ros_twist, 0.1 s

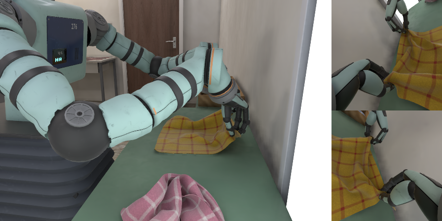R 566 -59 58, 3 2 -100, 78 63 3, 0, tips 13 35 104, 18 46 105, 3 45 104. L 566 130 58, 2 -1 -100, -78 63 -3, 0, tips 13 -35 103, 18 -47 104, 4 -47 104. Base. Camera 489 -668 297, -15 95 -29, 99 15 -1

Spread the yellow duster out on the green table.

right_twist: {linear: {x: -0.083, y: 0.014, z: 0.119}, angular: {x: 0.00, y: 0.01, z: -0.04}}
right_gripper: {position: 0.000}
right_thumb: {thumb_x: 0.000, thumb_y: 0.000, thumb_z: 0.000}
right_index: {index_x: 0.000, index_y: 0.000, index_z: 0.000}
right_middle: {middle_x: 0.000, middle_y: 0.000, middle_z: 0.000}
left_twist: {linear: {x: -0.084, y: 0.016, z: 0.110}, angular: {x: 0.03, y: 0.03, z: 0.13}}
left_gripper: {position: 0.000}
left_thumb: {thumb_x: 0.000, thumb_y: 0.000, thumb_z: 0.000}
left_index: {index_x: 0.000, index_y: 0.000, index_z: 0.000}
left_middle: {middle_x: 0.000, middle_y: 0.000, middle_z: 0.000}
cmd_vel: {linear: {x: 0.000, y: 0.000}, angular: {z: 0.00}}
